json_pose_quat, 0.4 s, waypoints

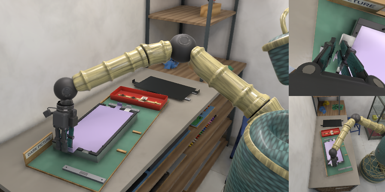R 793 192 69, -4 21 -98, 21 -95 -22, 16. Camera 29 712 741, 52 -72 -46, -80 -59 1
{"arm": {"position": [0.793, 0.192, 0.069], "rotation": [0.108, -0.988, -0.108, 0.009], "gripper": 0.016}}

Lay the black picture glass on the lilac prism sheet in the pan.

{"arm": {"position": [0.792, 0.189, 0.102], "rotation": [0.108, -0.988, -0.108, 0.010]}}
